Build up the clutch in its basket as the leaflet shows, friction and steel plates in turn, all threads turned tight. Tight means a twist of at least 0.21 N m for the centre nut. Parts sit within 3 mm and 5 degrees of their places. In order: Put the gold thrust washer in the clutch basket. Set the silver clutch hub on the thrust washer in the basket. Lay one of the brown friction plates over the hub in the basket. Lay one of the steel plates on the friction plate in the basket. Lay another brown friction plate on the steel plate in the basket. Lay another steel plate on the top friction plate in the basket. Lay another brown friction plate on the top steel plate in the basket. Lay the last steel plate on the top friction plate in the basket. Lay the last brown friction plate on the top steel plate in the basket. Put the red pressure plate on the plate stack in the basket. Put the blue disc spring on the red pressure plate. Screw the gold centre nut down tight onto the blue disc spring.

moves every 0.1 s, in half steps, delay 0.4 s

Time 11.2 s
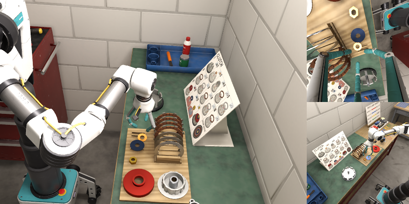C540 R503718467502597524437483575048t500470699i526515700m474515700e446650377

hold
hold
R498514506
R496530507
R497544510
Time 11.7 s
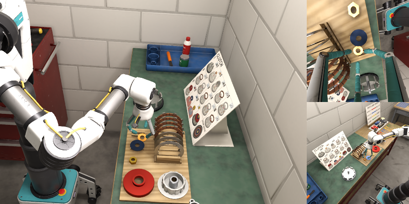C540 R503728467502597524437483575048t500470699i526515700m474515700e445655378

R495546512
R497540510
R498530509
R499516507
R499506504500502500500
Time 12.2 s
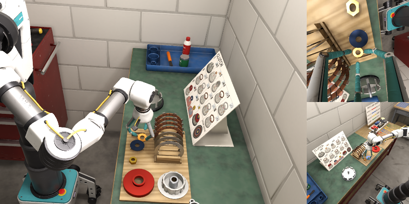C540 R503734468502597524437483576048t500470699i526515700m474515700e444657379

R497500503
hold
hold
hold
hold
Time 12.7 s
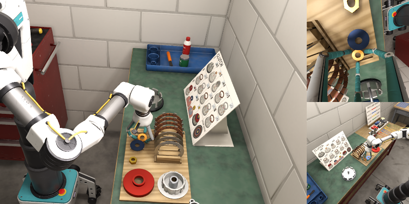C540 R503739469503597524437483576048t500470699i526515700m474515700e444660381

Rt500499501
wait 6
Rt500498500
hold
hold
hold
Rt500501501i497499500m503499500
Rt500507501i492496500m508496500
Rt500512500i489494500m511494500
Rt500513500i489494500m510494500
Rt500502498i496498498m504498498
Rt500503497i492495496m508496496
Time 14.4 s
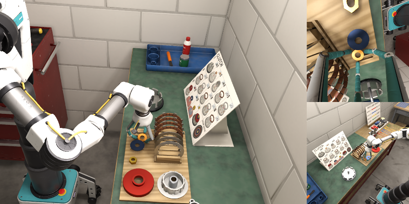C540 R503739469503597523437484576045t500470700i525514700m475514700e444660381

Ri492495496m508496496
Rt500505498i492495497m509495497
Rt500506499i490495497m510495497
R499496502t500508498i489494496m512494496
R499490504t500509498i487493496m513493496
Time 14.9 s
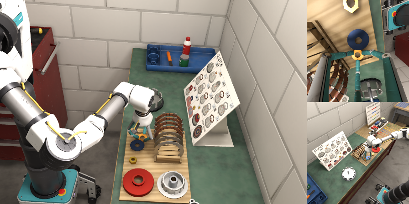C540 R503739469503597524437483576029t500479698i518510699m482510699e444660381

R498478506t500510497i486492495m514492495
R497468510i485492495m515491495
R491462524
R484458541
R475454570496494499500
R474452593493488499500e544488556
R475454610490482499500e557484582
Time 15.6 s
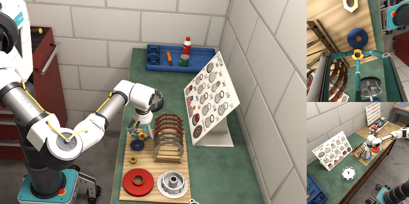C540 R503736470502597524437483576028t500479698i518509699m483510699e445659381

R482456618488478498500e561480598
R489458624487476500500
R496460625487476497500
R506464626487474497500
R515468625487474497500
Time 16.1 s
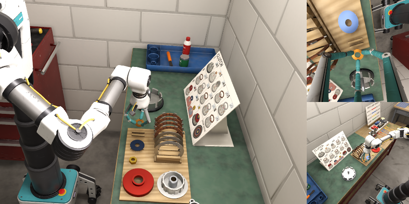C540 R499728482502598521434485574028t500479698i519509699m483510699e452657391

R525470623488474498500
R532474621488476498500
R536480612488476498500
R538488600488478498500
R534498578491482498500
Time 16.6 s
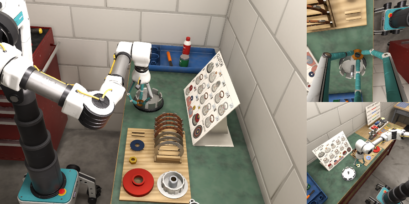C540 R499719511500599511420493559028t500479698i519509699m483510699e465651419

R527506554493488496500
R517508530
hold
R500500503501498498500
hold
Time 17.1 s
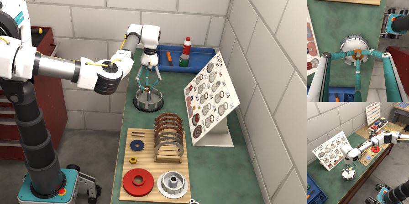C540 R507716534499600502411498545028t500479698i519509699m483510699e467643451

hold
R497506500500500497500
R494514500
R494524500497500497500
R497528500
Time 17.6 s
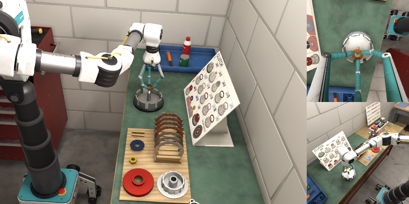C540 R510717538500600500409500542028t500479698i519509699m483510699e466642456

R497532500
R499532502
R497538500
R497542500
R497548500
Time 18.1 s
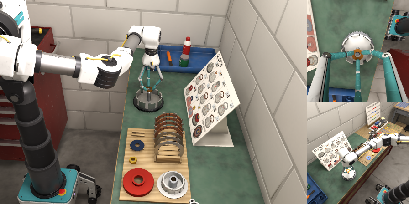C540 R510721538501600499409501542028t500479698i519509699m483510699e466644457

R499548502t500508498i487494496m511492496
R499544502m511492496
R500536500t500505499i487494496m512493496
R500528500t500506498i485493495m514492495
R498520499
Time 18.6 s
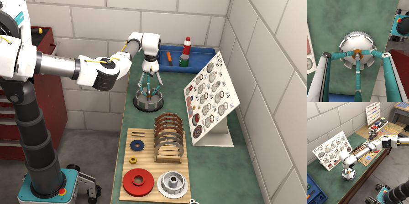C540 R510730538501600499409501542027t500480698i518508699m484511699e464648459

R498512499
hold
hold
hold
hold
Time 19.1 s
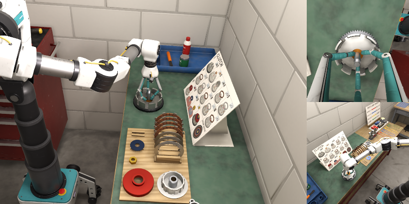C540 R509737538501600499409501542024t500484697i518509699m484510698e462651461

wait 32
Rt500505499i486494495m513493495
R500500500500502500500t500498501i494498498m505497498
Rt500490502i504504500m495502500
R499500502500500500500t500486502i509506501m491505501
Ri510506502m489506502
R496498502t500495501i506503501m494504501
hold
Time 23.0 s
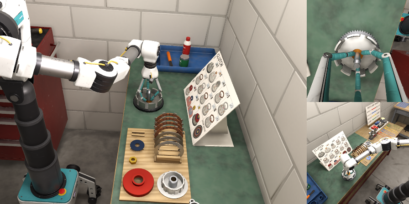C540 R509738538501600499409501542024t500483697i517509699m483510698e462651461

R497496500
R497484500
R497466500e511480493
R497446500i499500500
R498432499
R498418496500498500500
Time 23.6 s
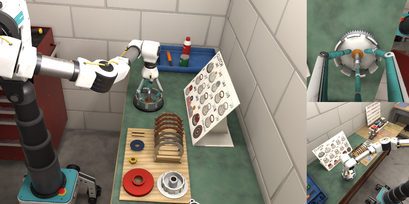C540 R510738538501600499409501542049t500469700i527515700m473516700e462652461

R496412486500496500500
R494412461500492500500
R493418431500488500500
R495430404499486502500
R496442387499484502500e517476384
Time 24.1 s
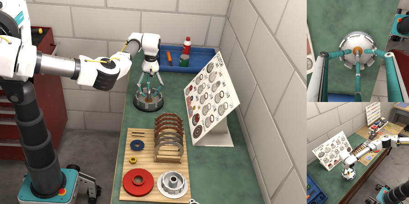C540 R510727538501600499409501542048t500469700i526515700m473516700e465646457

R498454378500484503500e511478378
R501462375500484503500
R505472373499484502500
R509476374499484502500
R512482374499484502500
